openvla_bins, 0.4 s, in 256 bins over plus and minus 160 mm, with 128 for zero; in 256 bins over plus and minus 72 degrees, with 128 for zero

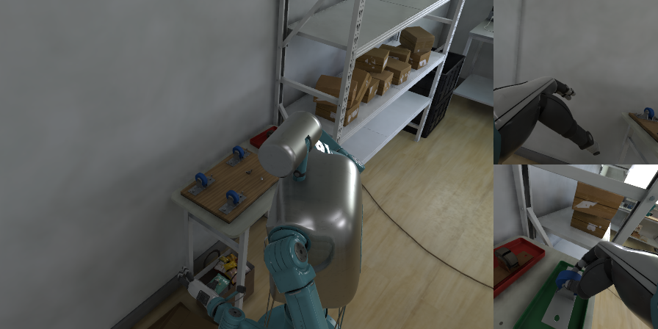R 278 -125 2068, -33 53 78, 65 -47 60, 6, tips 15 33 123, 16 63 124, 6 45 63. L -156 374 1374, -12 -19 98, 91 37 18, 96, tips 15 12 123, 21 -106 124, 4 -106 125. Base. Camera 1316, 0 -78 -63

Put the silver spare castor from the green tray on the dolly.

126 126 125 128 128 128 0 128 128 128 128 128 128 128 128 128 128 128 128 128 128 128 255 128 128 128 128 128 128 128 128 128 128 128 128
